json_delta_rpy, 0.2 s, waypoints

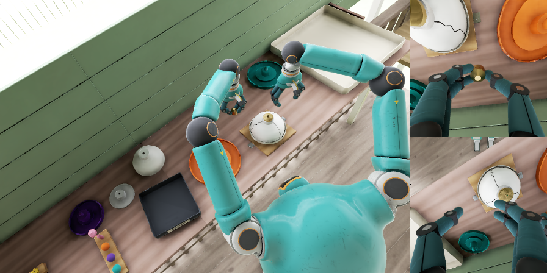R 476 -98 1184, 0 0 -100, 0 100 0, 56, tips 0 -37 146, 12 36 147, -12 36 147. L 540 105 1131, 0 0 -100, -22 98 0, 17, tips 0 18 145, 12 -17 146, -12 -15 146. Base. Camera -166 259 2051, 56 0 -83, -24 -96 -16

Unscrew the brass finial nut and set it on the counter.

{"right": {"position": {"x": 0.3, "y": 46.7, "z": -9.6}, "rotation": {"roll": 0.3, "pitch": -0.1, "yaw": 0.0}, "thumb": {"thumb_x": 0.0, "thumb_y": -0.4, "thumb_z": 0.2}, "index": {"index_x": 0.0, "index_y": 0.4, "index_z": 0.1}, "middle": {"middle_x": 0.0, "middle_y": 0.4, "middle_z": 0.1}}, "left": {"position": {"x": 21.5, "y": 39.9, "z": -20.1}, "rotation": {"roll": 0.1, "pitch": 0.0, "yaw": 0.1}, "grip": 0.02, "thumb": {"thumb_x": 0.0, "thumb_y": -14.7, "thumb_z": -5.9}, "index": {"index_x": 0.0, "index_y": 10.8, "index_z": -3.6}, "middle": {"middle_x": 0.0, "middle_y": 9.5, "middle_z": -3.4}}}
